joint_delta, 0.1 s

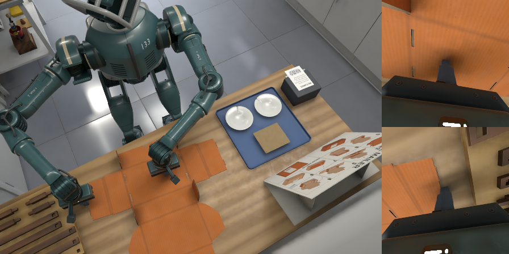R joints 93 54 -100 82 -88 83 -153, 520 -350 12, 0 -1 -100, 1 -100 1, 0. L joints 91 3 -98 64 -86 83 -119, 522 -25 15, 0 -1 -100, 0 -100 1, 0. Torso joints 259. Base. Camera 910 -34 1121, -44 14 -89, 36 93 -3

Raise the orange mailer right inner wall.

R502509524485546507469500 L491498496495497493497501 B500500500
